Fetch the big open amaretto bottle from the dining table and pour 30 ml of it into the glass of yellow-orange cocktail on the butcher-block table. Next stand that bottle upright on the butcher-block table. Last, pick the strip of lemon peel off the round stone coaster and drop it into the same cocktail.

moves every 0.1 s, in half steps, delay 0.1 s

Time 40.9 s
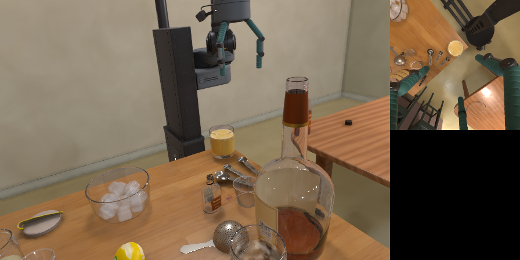C523 R526536452500600501457500590128e525454510

hold
B500500503
B501500512
B501500525
B502500538
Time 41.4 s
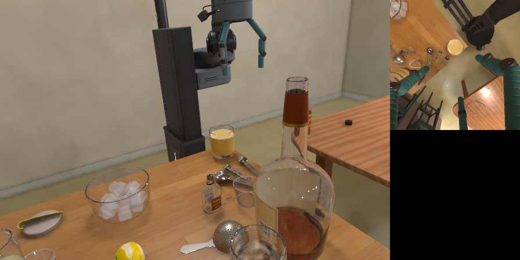C523 R528536452500600501455500589128e526454511

B502500548
B503500557
B503500565
B504499571
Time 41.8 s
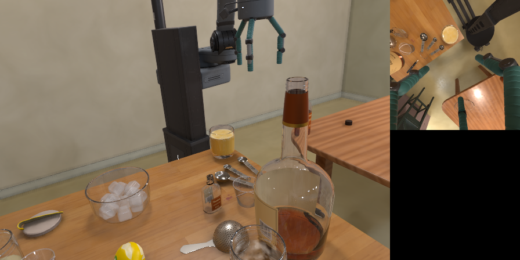C523 R546536459500600501441500581128e534454516

B504499574
B504499576
B503499576
B503499573
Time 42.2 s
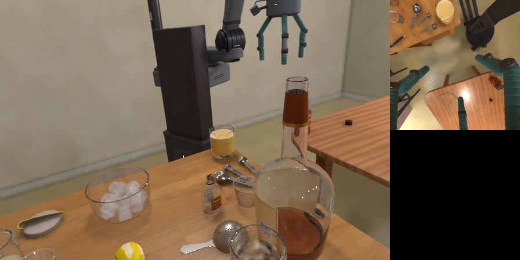C523 R570536474500600501424499565128e545454526

B503498568
B503498562
B502499553
B502499543
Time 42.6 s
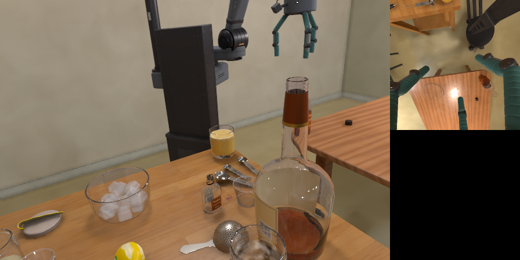C523 R588536491500600500413499549128e553454537

B501499532
B501499520
B500500508
hold
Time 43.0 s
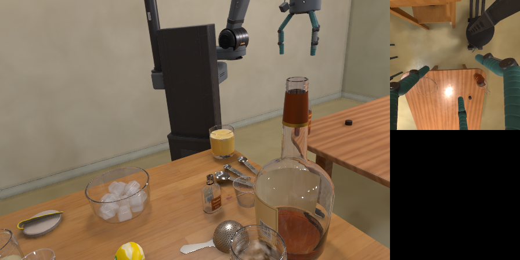C523 R594536499500600500409499542128e556454544

hold
hold
hold
hold
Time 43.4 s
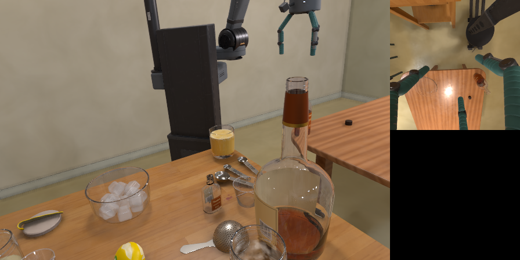C523 R594536499500600501409500541128e556454543

R500504500
R500514500e500514500
R500526500e500530500
R500538500e500540500
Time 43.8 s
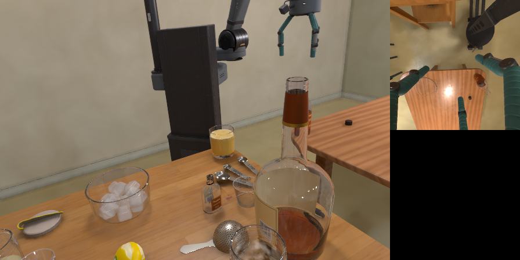C523 R594538499500600501409500541128e556455543

R500550500e500542500
R500554500e502542499
R500544500e500540500
R500540500e500540500
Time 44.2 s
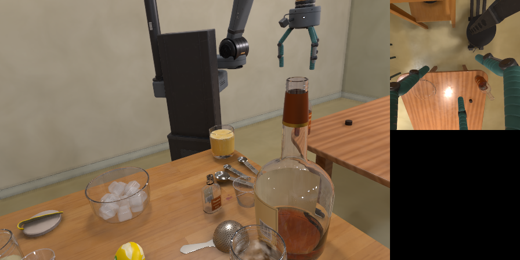C523 R594549499500600501409499541128e557464543

R500538500e500540500
R500538500e500540500
R500540500e500540500
R500538500e500540500
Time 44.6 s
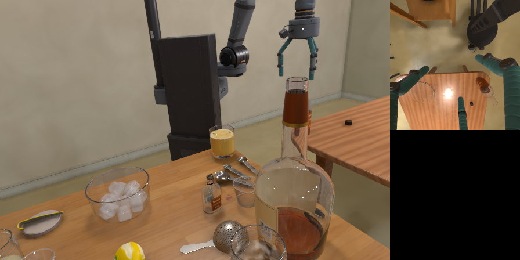C523 R594558499500600501409500541128e557473543

R501538502e500540500
R500538500e500540500
R500536500e498540501
R500526500e498538501
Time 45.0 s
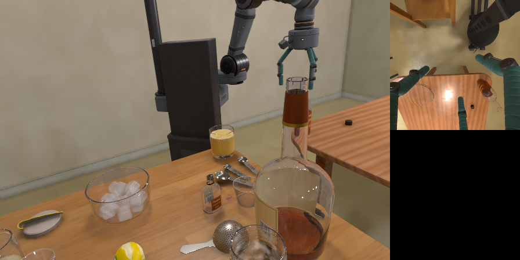C523 R594566499500600501409499541128e557482543

hold
hold
hold
hold
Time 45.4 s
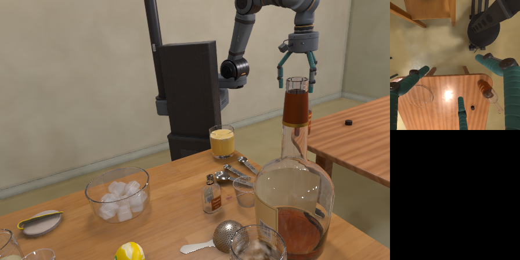C523 R594568499500600501409500541128e556487543

hold
R499506517496498499500
R497510539490496501500
R496512564482494501500
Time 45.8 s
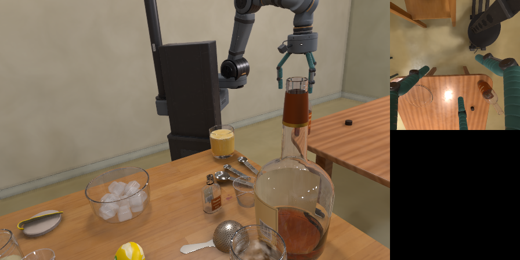C523 R594569501500600499409501540128e556486545

R495514581475492501500
R493516594473490502500
R492518598473488502500
R492520598472488504500
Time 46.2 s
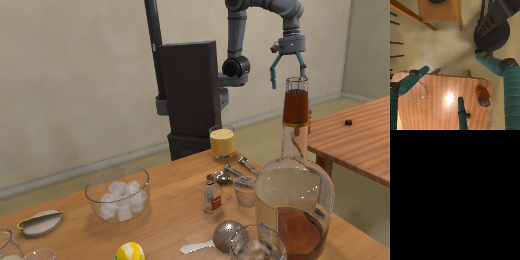C523 R593573519500598480406507534128e549483566

R493520600472490504500
R493520602473490502500
R493518600473490502500
R493520600473490502500
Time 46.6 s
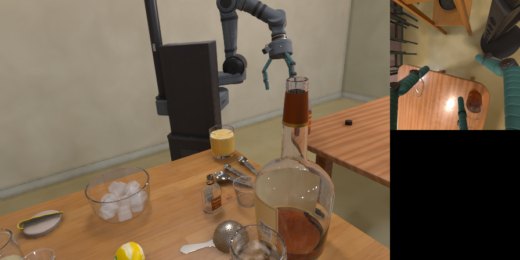C523 R591577541501591459403511523128e540483585

R495520602473490502500
R495520602474490504500
R493520600474490504500
R493520600473490502500
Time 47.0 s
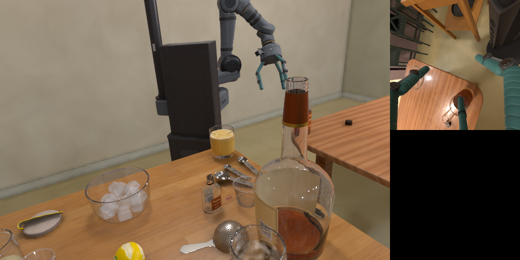C523 R590581563503580440402513513128e542483599

R493518600475490501500
R493518600475490501500
R493520602473488502500
R497522601471488502500
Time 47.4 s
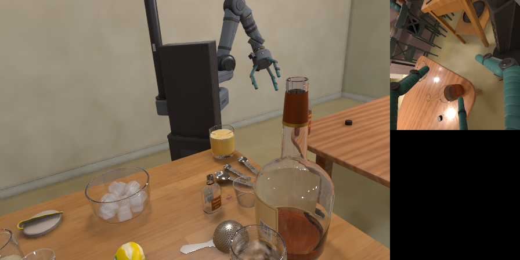C523 R589585585507566425401513502128e553487619

R502524598471488502500
R517536585471488502500
R535548567470488503500
R555560538470488503500
